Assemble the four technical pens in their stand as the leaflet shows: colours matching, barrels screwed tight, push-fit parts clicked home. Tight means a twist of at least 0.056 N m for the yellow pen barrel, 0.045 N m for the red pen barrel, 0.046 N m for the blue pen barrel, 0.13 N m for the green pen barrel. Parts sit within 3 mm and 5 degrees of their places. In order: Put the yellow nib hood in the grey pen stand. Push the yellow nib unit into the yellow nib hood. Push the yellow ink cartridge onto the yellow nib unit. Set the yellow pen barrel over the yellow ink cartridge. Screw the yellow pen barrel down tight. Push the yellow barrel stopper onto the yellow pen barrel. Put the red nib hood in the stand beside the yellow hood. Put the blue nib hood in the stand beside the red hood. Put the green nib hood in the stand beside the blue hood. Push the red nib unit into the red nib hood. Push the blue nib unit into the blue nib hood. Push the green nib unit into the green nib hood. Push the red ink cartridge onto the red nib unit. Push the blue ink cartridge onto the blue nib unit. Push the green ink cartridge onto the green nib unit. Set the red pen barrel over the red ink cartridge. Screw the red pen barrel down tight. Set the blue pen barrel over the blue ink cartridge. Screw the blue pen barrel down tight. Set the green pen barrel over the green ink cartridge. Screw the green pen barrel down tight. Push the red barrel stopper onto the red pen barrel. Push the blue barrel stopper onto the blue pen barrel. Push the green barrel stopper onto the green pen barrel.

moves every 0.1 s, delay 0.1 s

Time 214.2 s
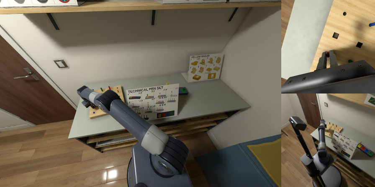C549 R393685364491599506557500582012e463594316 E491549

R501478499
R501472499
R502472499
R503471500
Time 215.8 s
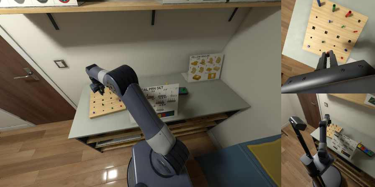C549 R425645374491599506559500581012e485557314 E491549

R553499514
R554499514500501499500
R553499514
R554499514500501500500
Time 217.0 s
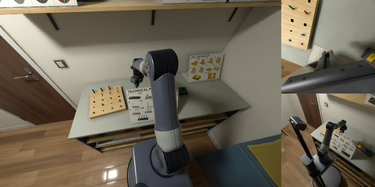C549 R494645394491599506562501578012e518544320 E491549

R553499514500501499500
R554499514
R553500514500501500500
R553500514
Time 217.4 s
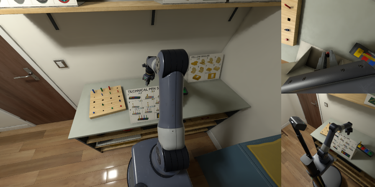C549 R515645400492599506563500578012e528545323 E491549

R552499514500501499500
R552499514
R552500514500501500500
R553500514501502500500
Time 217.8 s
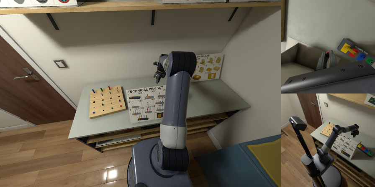C549 R541645408492599506564501577012e538549328 E491549

R553499514
R552500513
R551504513500501499500
R546512512
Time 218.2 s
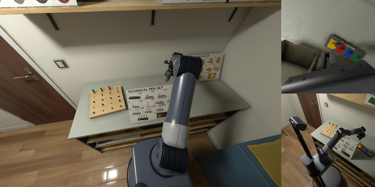C549 R561645414492599507565500576012e549556333 E491549

R538521511500501500500
R528529508
R520534505
R512535502
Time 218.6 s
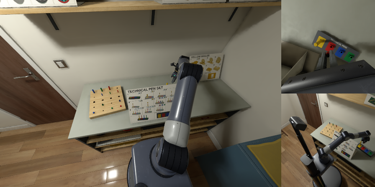C549 R578654419492599506566501575012e558568339 E491549

R506533501
R502526500
R501518499
R500508498
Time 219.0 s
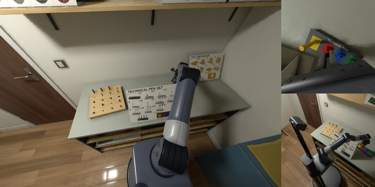C549 R582670420492599507566500575012e561577343 E491549

hold
hold
R500499500
hold
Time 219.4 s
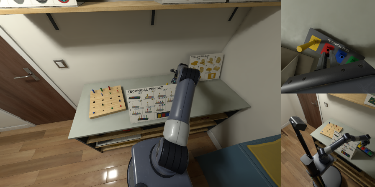C549 R582671420492599507566500575012e562577343 E491549

hold
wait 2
R499499498
R498499498
hold
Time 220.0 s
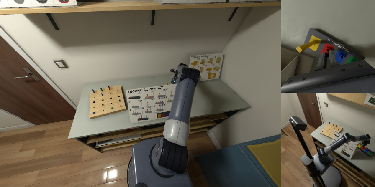C549 R582671420492599507566500575012e561578343 E491549

hold
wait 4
R500502499
R500506498
R500509498
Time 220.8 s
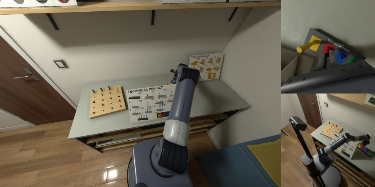C549 R582672420492599507566500575012e561578343 E491549

R500511498
R500512499
R500511499
R500508499
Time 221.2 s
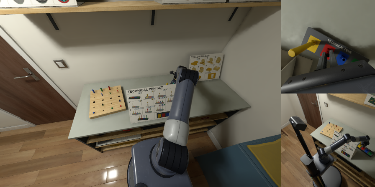C549 R582678420492599506566500575012e562580344 E491549

R500506499
R500506499
R499507500
R499508499
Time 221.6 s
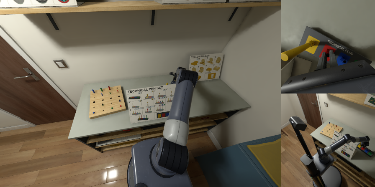C549 R582680420492599507566500575012e562582345 E491549

R499510499
R500510499
R500509499
R500505498
